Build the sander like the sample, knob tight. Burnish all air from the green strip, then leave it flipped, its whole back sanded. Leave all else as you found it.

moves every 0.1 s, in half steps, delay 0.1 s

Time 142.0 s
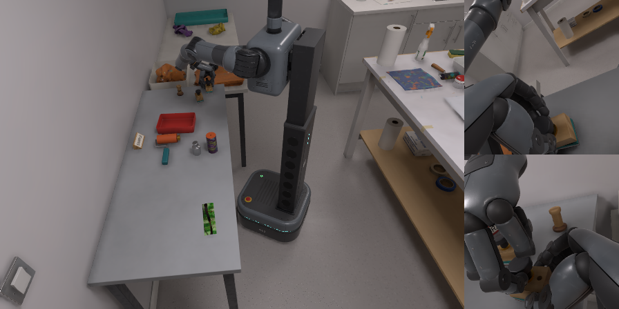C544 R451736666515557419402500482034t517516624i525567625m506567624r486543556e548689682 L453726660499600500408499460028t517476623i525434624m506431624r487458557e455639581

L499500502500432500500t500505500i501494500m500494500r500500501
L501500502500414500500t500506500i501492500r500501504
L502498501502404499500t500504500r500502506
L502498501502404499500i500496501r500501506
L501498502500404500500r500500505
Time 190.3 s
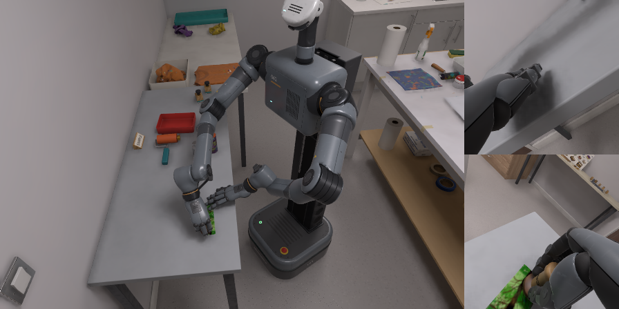C544 R463736405505600500531498405015t517527623i524557624m506561625r486543556e471677512 L487751442482598496597518513029t557397574i533357596m506346600r478357597e556655384

R504514466
R503512472
R502504483 Lm500520518
R501494496
R504484522 Lm500521519
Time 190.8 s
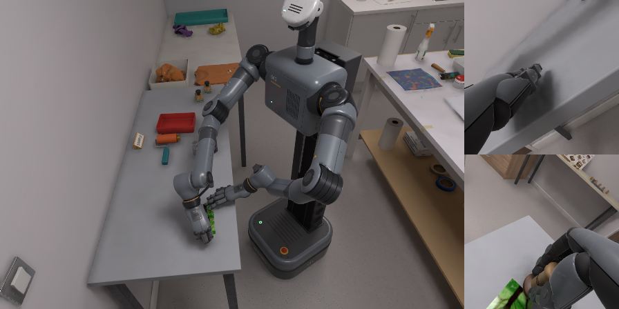C544 R464736398505600500531498405015t517527623i524557624m506561625r486543556e475674504 L487751442482598496597518513029t557397574i533357596m506346600r478357597e556655384

R509480549t502521493i500494498m500488495e466514567 Lr500500501
R513488575t502518494i500495498m500489495e464520590
R516498587t502520494i500494498m500488495 Lr500499500
R516510576t502522493i500492497m500486494 Lm500521519
R512518555t502523492i499491497 Lm500522519
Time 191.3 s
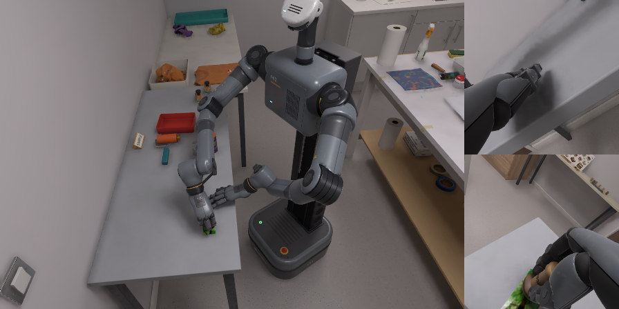C544 R467733412505600500531498405015t517528623i525558624m506562625r486543556e468679522 L487751442482598496597519513029t557397574i533357596m506346601r478356598e556655384

R507524527
R502526506
R499516488t501517495i500495498m500489495
R499514480t501519494i500494498m500488495
R502512468t502522493i500493498
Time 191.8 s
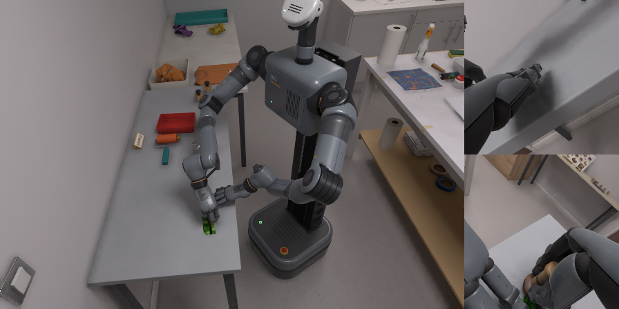C544 R469736419505600500531498405015t517528623i524557624m506561625r486543556e468682529 L487751442482598496597519513028t557397574i533357596m506347601r478356597e556655384

R503512462t502525492m500487495 Lm500522519
R503512458
R503512458t502524492i500493497
R503514458m500487494
R503514458 Lm500523519
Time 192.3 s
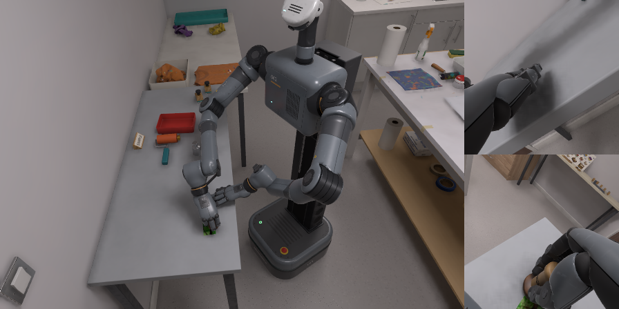C544 R471736410505600500531498405015t517527623i524557624m506561625r486543556e470680519 L487751442482598496597519513028t557397574i533357596m506347601r478356597e556655384

R504512460
R504512460
R503512464
R501512473
hold
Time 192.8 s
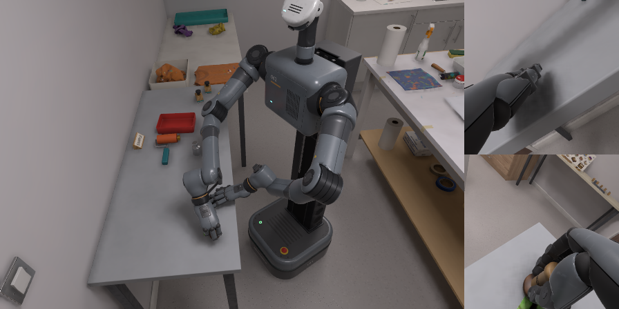C544 R472736399505600500531498405015t517527623i524557624m506561624r486543556e474677507 L487751442482598496597519513028t557397574i533357596m506347601r478356597e556655384

R498512494
hold
hold
R498508499 L508502498504500491500
R498506499501500498500 L506484498502500493500
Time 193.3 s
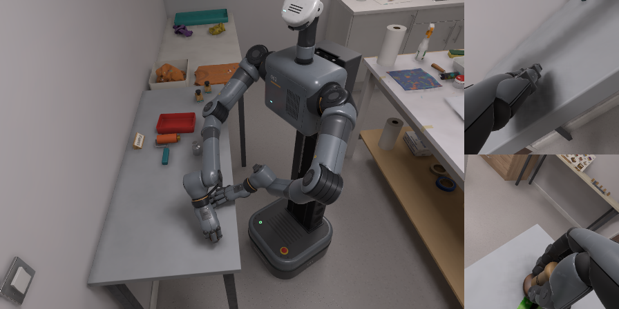C544 R472736398505600500531498405015t517527623i524557624m506561624r486543556e475677507 L487751442481598496597519513028t557397574i533357596m506348602r478356597e556655384

L503466497502500493500
L501454496m500518512e504458491
L511450487500502494500m500508505e515448486
R500504500 L524456475498506494500m500488492e533448483
R500494500 L547478457497510495500m500481486e559458480
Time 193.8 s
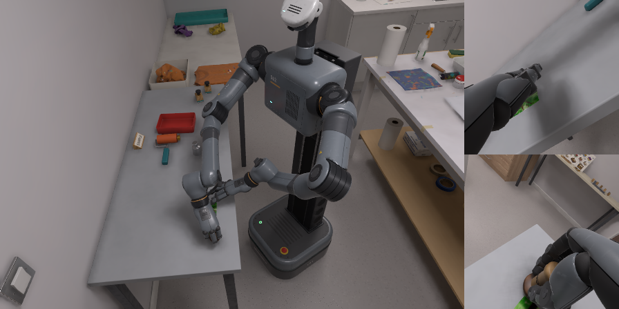C544 R472736398506600500531498405015t517528623i524557624m506561624r486543556e475677507 L489740440484599497598517512016t557397574i533357596m506371621r478356597e559647381

R498478501 L560498439495512495500m500483487e586470480
R490452501t501521493i500494498m500488495 L553510420493514496500m500490491e597478485
R481432505500502500500t500517495i500496499m500490496 L536514408493518496500m500493493e582472491
R466428521500508500500i500496499 L508514405490518494500
R451436542500516500500 L486512408490516494500m500497497
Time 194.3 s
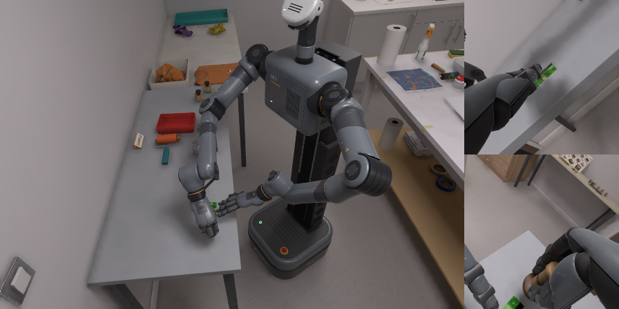C544 R469725399506600500530498405016t517528623i525558624m506562625r486543556e472674508 L501740420487599493599513497027t557397574i533357596m506349604r478356597e580638377

R452462568500524500500t500518495i500494498m500488495 L467508420493514496500
R466494585499530498500t501520494i500493498m500487494 L464508433495510497500t501500500
R494526578499526498500t501522493i500492498m500486494 L471504454498508499500m500500499
R517546556500516500500t502523492i500492497m500485493e502532564 L482502472498504499500m500499499
R524544529502508499500 L492502486m500500499
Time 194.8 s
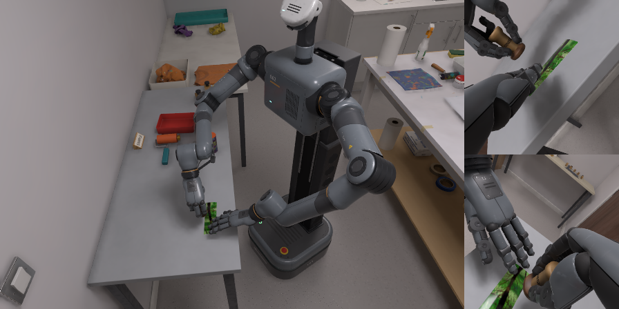C544 R462722417506600498509498400015t517528623i524558625m506562625r486543556e465678529 L494742403489599489599509486028t559397574i533357597m506347602r478356597e582636377

R518532512502504499500
R509516502t501520494i500494498m500487494 Lm500501501
Rt501516496i500496499m500488495
hold
hold
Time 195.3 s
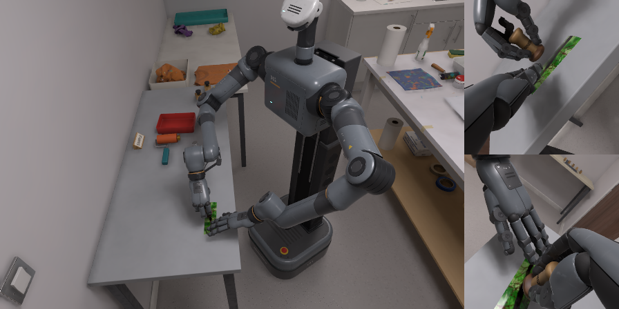C544 R465728420506600499506498400016t517528623i525558625m506562625r486543556e466681533 L493742401489599488599509486028t559397574i533357597m506347601r478356597e582636377

hold
R502502501 L498502499501504502500
R505506505 L496506499501506502500
R508512508 L493510496499512502500
R508518508499500502500 L490514494499516504500
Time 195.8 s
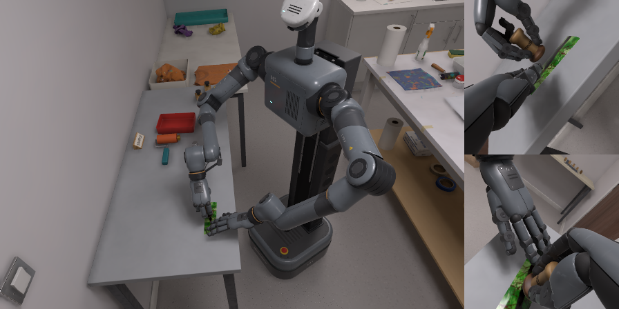C544 R466728420506600499506498400016t517528623i525558625m506562625r486543556e467682534 L492743401488599489598510483028t559397574i533357597m506347602r478356597e582637377

R505520505 L494522493499512504500
R502520501 L497526495501508502500
R502516499 L499522496
R500512500 L499518498
R501506502 L501510502
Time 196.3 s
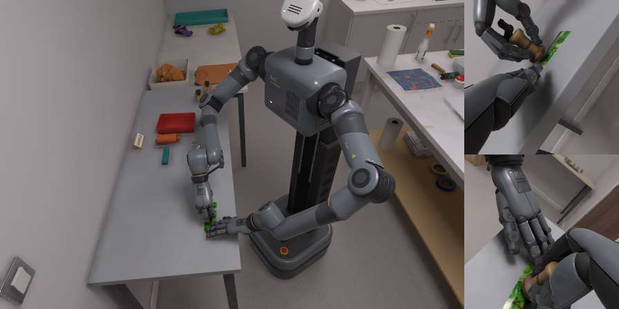C544 R466734421505600498506498400016t517528623i525558625m506562625r486543556e468684535 L491749400485598490596512474028t559397574i533357596m506347602r478356597e585647378

R501502502
hold
L500500500
R500500500 L500502500
R500506500 L500510500
R500514500 L500516500
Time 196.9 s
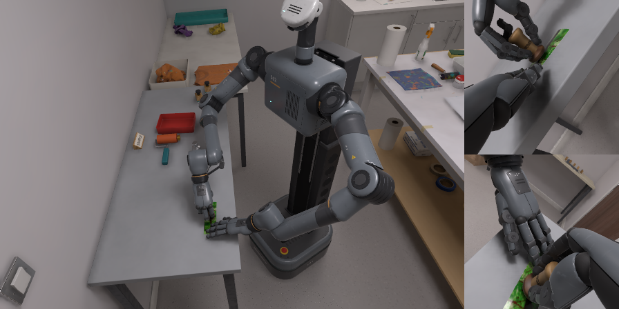C544 R466734421505600498506498400016t517528623i525558625m506562625r486543556e468684535 L491749400485598490596512474029t559397574i533357596m506347601r478356597e586648378

R500516500 L502516499i500499499
R500514500 L502514499i500500499m500502502
R498514501 Lm500503503
R498518501t501519494i500494498m500487494 L500512500i500502501m500504505
Rt501522493m500486494 L502514499i500502502m500504505
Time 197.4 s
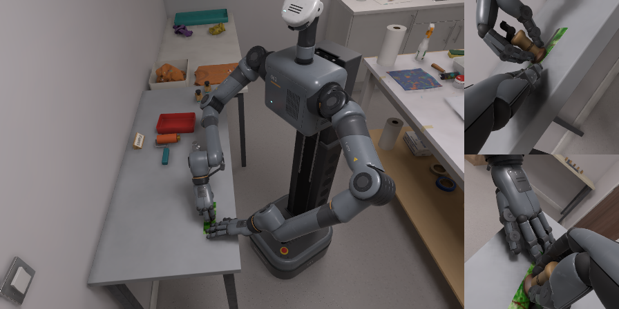C544 R467736421504600497506497400016t517528623i524558625m506562625r486543556e469685535 L491750400483598490596514475030t559397574i534355594m506345599r478356597e587651378

R497518503t502524492i500493498m500485494 L502516499i500502502m500504505
R497518511 L501516498498502494500i500502502m500505505
R496518524m500485494 L501516498i500503502m500505506
R495518536i500492497 L502518499i500503502m500505506
R495518543 Li500503501m500506506
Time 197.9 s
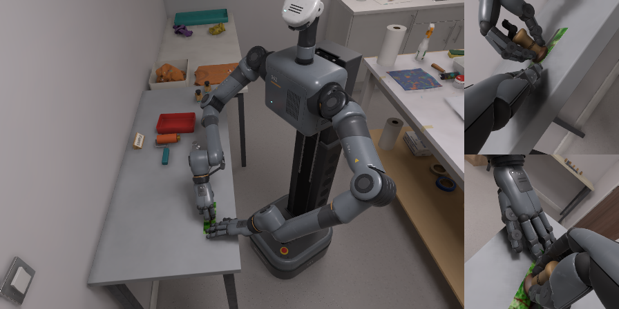C544 R467736423504600496507496400015t517529623i525558625m506562625r486543556e469685536 L490751400481598490595516474030t559397574i534356595m506345599r478356597e588653379

R495518545 Lm500506507
R495518545 Li500502500
R495518545 Li499504503
R495518545 L504516499i500503503m500508509
R497518544 L502518499m500508509
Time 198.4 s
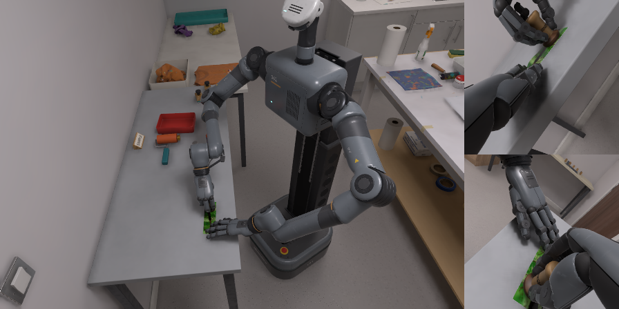C544 R467736433504600496507496400015t517529623i524558625m506562625r486543556e469685547 L490751400481598490595516475030t559397574i534356592m506345598r478356597e588653379

R497518544 Li500503504
R496518538 Li499504505m500509510
R496518532 Lm500510510
R495518520 Li499504506
R497518511 Lm500510510
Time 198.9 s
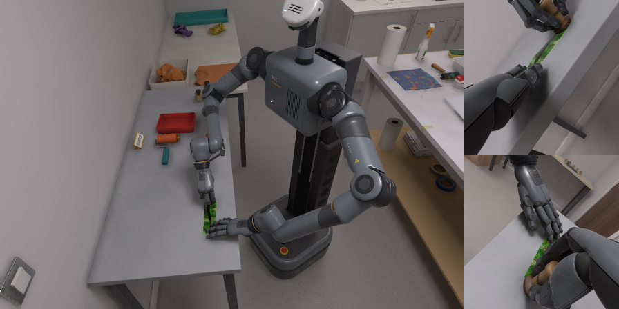C544 R466736442504600496506496400015t517529623i524558625m506562625r486543556e469685555 L490751400481598490595516475029t559397574i534356593m506345599r478356597e589654379

hold
Li499504506m500510511
R496502499500500500500 Li500503504
R496500501502500499500 Li499505506
R498498501503500497500 Lm500511511
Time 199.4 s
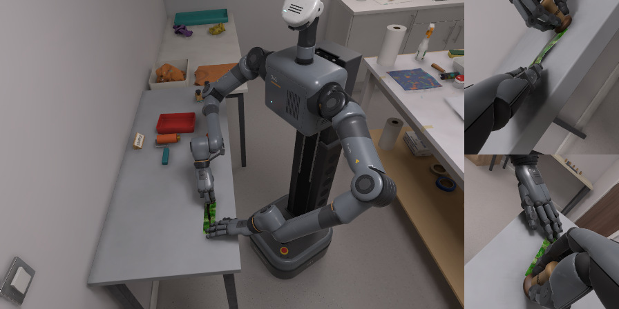C544 R466736442504600496506496400015t517529623i524558625m506562625r486543556e469685556 L490751400480598490595517474029t559397574i534356595m506346600r478356597e589654379

R503490481t501516495i500495498m500487494 Li499506506m500511511
R507482455
R512488429501502502500 Li499505506
R515498415499502502500i500496499 Li499506506
R514510426499500502500t501518495i500495499
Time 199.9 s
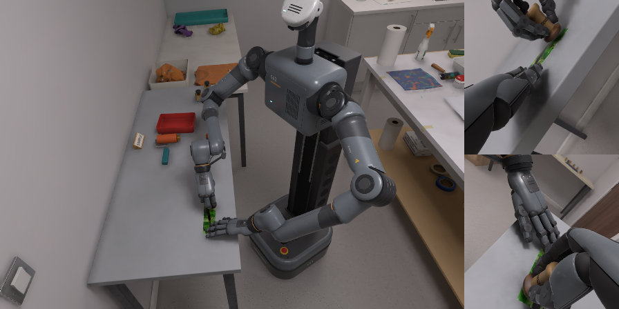C544 R469734432504600497506497400015t517528623i525558624m506562625r486543556e468685548 L490751400480597490595517474028t559397574i533357596m506347601r478356597e589654379

R509518448t501520494i500494499m500486494 Li499505506
R503524472t501522493i500492498m500485493 Li499506507
R500522492t501523492i500492497
R498518509m500485493 Li499505506m500510510
R497518519
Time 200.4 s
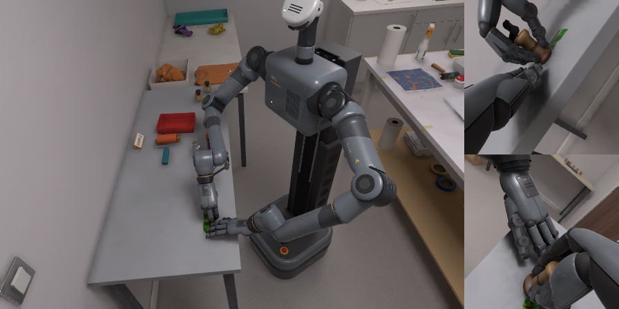C544 R471736422503600496506496400015t517528623i524558625m506562625r486543556e470687536 L490750400480597490595517474028t559397574i533357596m506347602r478356597e589654379

R496518532
R495518543 Li499505505
R494518547 Li499505505
R496516547
R495516545 Li499506506
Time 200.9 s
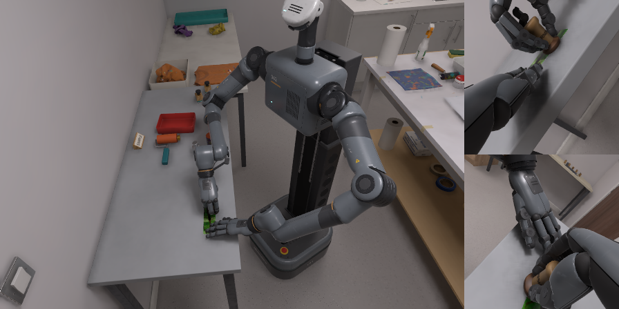C544 R471736430503600495506495400015t517529623i525558625m506563625r486543556e470687544 L490750400480597490595517474028t559397574i533357596m506347601r478356597e589654379

R495518545
R497516544
R497516544 L505522497
R496516538 Li499506507
R495516530
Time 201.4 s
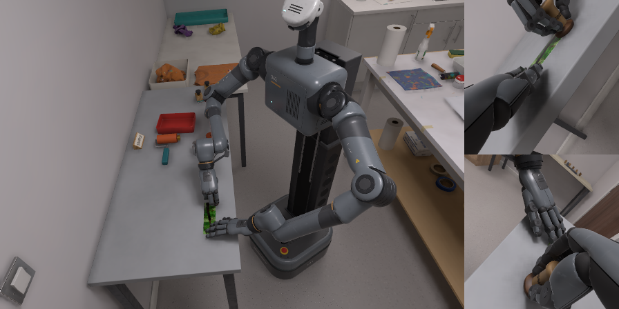C544 R470736441503600495506495400015t517529623i525558625m506563625r486543556e471686556 L490750400480597490595517474028t559397574i533357596m506347601r478356597e589654379

R497506519
R495496505
R488488478502500499500
R481482449t501519494i500493498 Lm500509510
R473488427t501515496i500495498m500486494 Lm500509509
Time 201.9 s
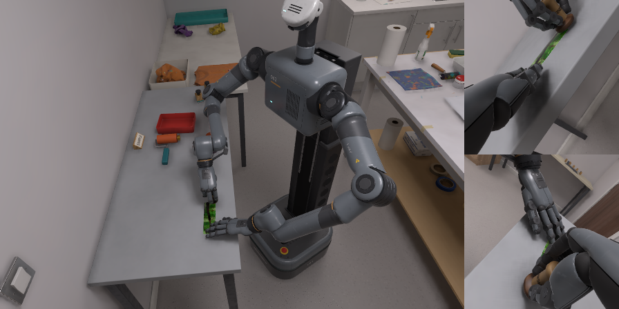C544 R469735440503600496506496400015t517529623i525558625m506562625r486543556e470685556 L490750400480597490595517474028t559397574i533357597m506348602r478356597e589654379

R470498415t501516495
R472510425 Lm500508508
R479520443t501519494i500494498m500485493
R488524470t501522493i500492498m500484493
R494524491 Li499506506
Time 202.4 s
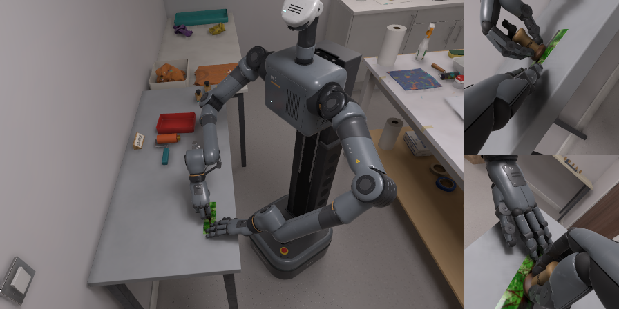C544 R463736422503600497506497400015t517528623i524558624m506562625r486543556e468684536 L490750400480597490595517474028t559397574i533357596m506347602r478356597e590654379

R496518509t502523493
R497518519
R496518532
R494518541
R496518547
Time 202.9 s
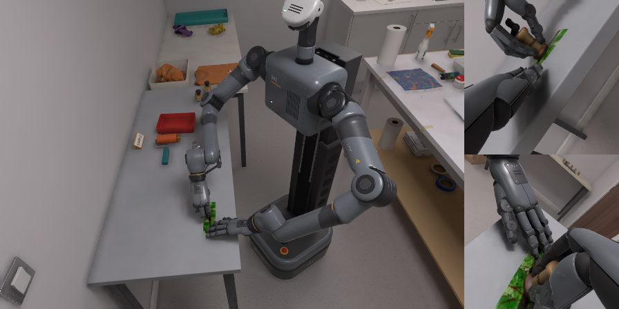C544 R463736427502600495506495400015t517529623i524558625m506562625r486543556e468685541 L490750400480597490595517474028t559397574i533357596m506347602r478356597e589654379

R496518547 Lm500508508
R498518546
R497518544
R497518544
R495518545
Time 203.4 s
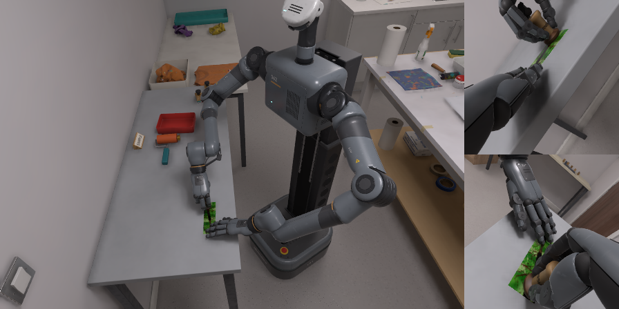C544 R462736436502600495506495400015t517529623i524558625m506562625r486543556e469685549 L490750400480597490595517474028t559397574i533357596m506347601r478356597e589654379

R496518540
R498518532
R497518519
R499518511
hold
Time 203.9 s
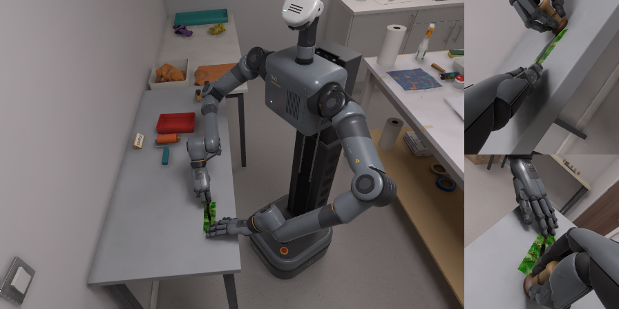C544 R462736442502600495506495400015t517529623i524558625m506562625r486543556e469684556 L490750400480597490595517474028t559397574i533357596m506347601r478356597e589654379

R498518507
R498514507 Li499507507
R498500507 Lm500508508
R496480509
R492454519499504498500e488476526
R488436534499510498500t500515495i500495498m500486494 Li499507507
R483434560502516499500i500495498 Li499507508
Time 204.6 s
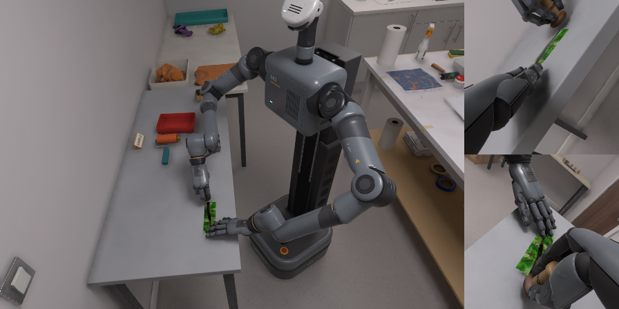C544 R462731445503600496505496400015t517529623i524558625m506562625r486543556e468682559 L490750400480597490595517474028t559397574i533358596m506348602r478356597e589654379

R479440578502520499500t501517495i500494498
R474452591502522499500t501521494i500493498m500485493 Lm500507507
R472464598501524498500t501523492i500492497m500484492 Li499506507
R470476601499524498500
R471484603500526500500 Li499506506
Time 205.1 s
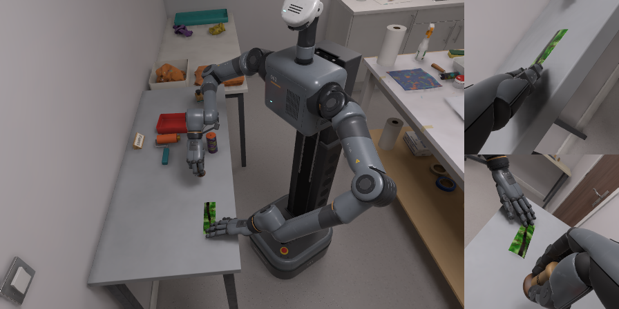C544 R456716466503600496486496401015t517528623i524558625m506562625r486543556e470671581 L490750400480597490595517474028t559397574i533357597m506348602r478356597e590654379

R472492605502526499500 Li499506506
R470496605502526499500 Li499505506
R471498603502526499500 Li499507507
R472500600501526498500e546374548 Li499506507e470486495
R478502580501520498500e531374523 Li499508508
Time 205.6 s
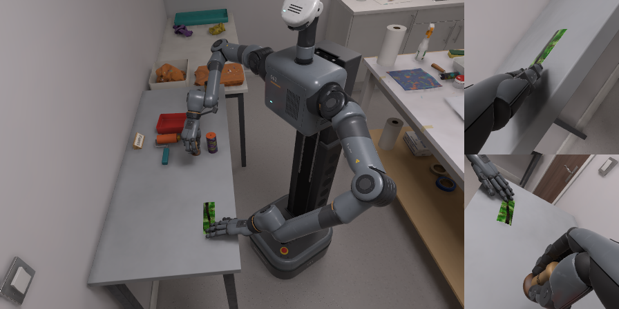C544 R449713495501600495463496407015t517528623i524558624m506562625r486543556e484649604 L490750400480597490595517474028t559397574i533357596m506347601r478356597e589654379

R484504556502514499500e520406505 Li499506506
R486504543502512499500t501520494i500494498m500485493e522456507 Li499507507
R486504543502512499500t501516496i500496499m500487495e534500520 Li499507506
R484502556502514499500e555534535 Li499507507m500507508
R478500580502520499500m500487494e580548545
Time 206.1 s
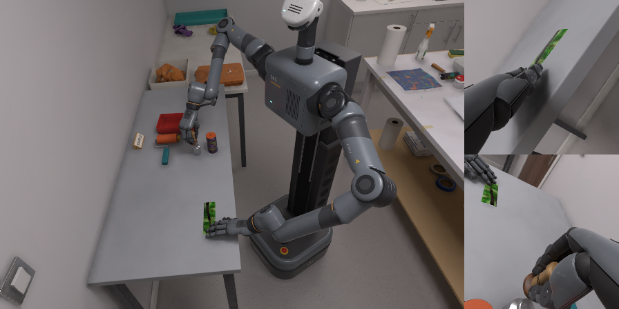C544 R445713511501600495450496414015t517528623i524558625m506562625r486543556e492630608 L490750400480597490595517474028t559397574i533357596m506347601r478356597e589654379

R472500600502524499500t501517495i500495498e597552545 Li499508508m500507508
R471500609502526501500t501520494i500494498m500486493e602564535 Li499508508
R471502609502526501500t501522492i500493497m500485492e601574523
R470502607502528499500t501523492i500492497m500484492e593582509 Li499508508
R472502605501528498500e582580497 Lm500506507
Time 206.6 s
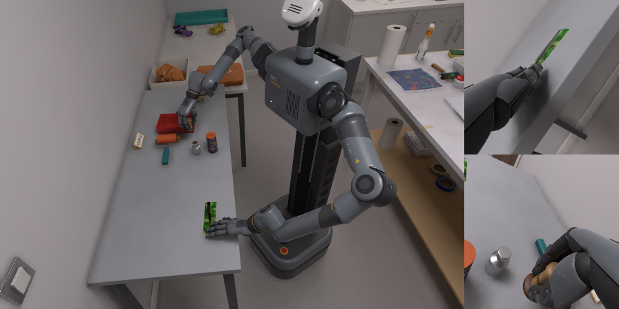C544 R438713537500600495433496426015t517528623i524558625m506562625r486543556e517646619 L490750400480597490595517474028t559397574i533358596m506347602r478356597e589654379

R473502602501526498500e565570489
R471504603502526499500e550554487 Li499508509m500507507
R471502603502526499500e538544486 Lm500509509
R471502603502526499500e526528489
R473502602502526499500 Li499507508m500506506
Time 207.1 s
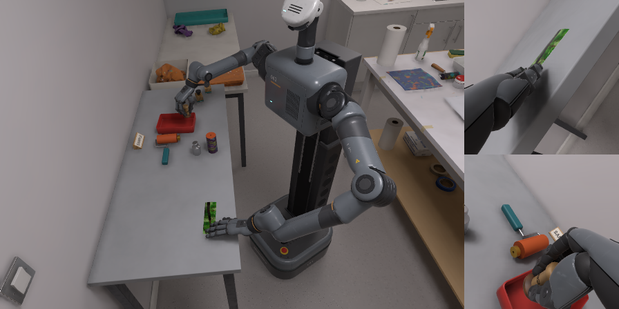C544 R431713566499600495416497445015t517528623i524558624m506562625r486543556e533662616 L490750400480597490595517474028t559397574i533357597m506347602r478356597e589654379

R472502605502526499500t501518495i500495499m500486494 Lm500505505
R472502605500526500500t501516496i500496499m500487495 Li499506507
R471500603500526500500t501517495m500487494 Li499508508m500506506
R471500603502528499500i500495498 Li499509509
R471502603502528499500i500495498 Li499510510
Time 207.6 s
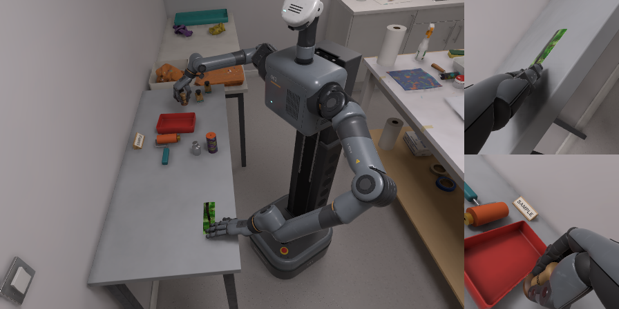C544 R424713594498600495406497467015t517528623i524558625m506562625r486543556e536664615 L490750400480598490595517474029t559397574i533357596m506347601r478356597e590654379

R471504603502526499500t501520494i500494498m500486493e480496503 Li499508507
R473508602502526499500t501522493i500493498m500485493e476494504 Li499507506
R473512602502526499500t501523492i500492497m500484492 Li499507507
R473518602502526499500 Li499508508
R472524600502526499500
